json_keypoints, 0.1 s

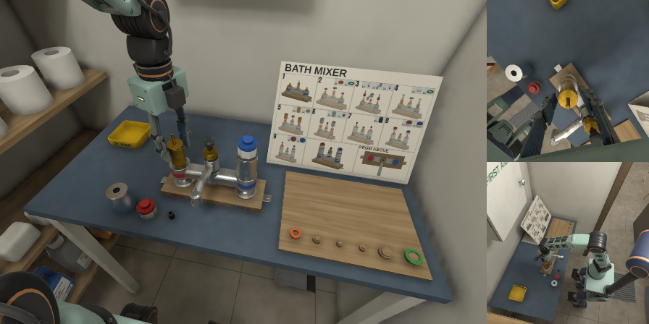R 446 23 150, 0 0 -100, 93 -37 0, 54. Base. Camera 62 -217 528, 69 12 -71, 19 -98 2
{"arm": {"points": [446.6, 22.9, 270.4, 412.1, 37.3, 150.5, 480.9, 9.5, 150.3]}, "base": [0.0, 0.0, 0.000]}

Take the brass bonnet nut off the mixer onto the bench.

{"arm": {"points": [447.0, 23.7, 270.3, 417.8, 47.0, 150.4, 475.1, -0.2, 150.3]}, "base": [-0.1, -0.1, 0.000]}
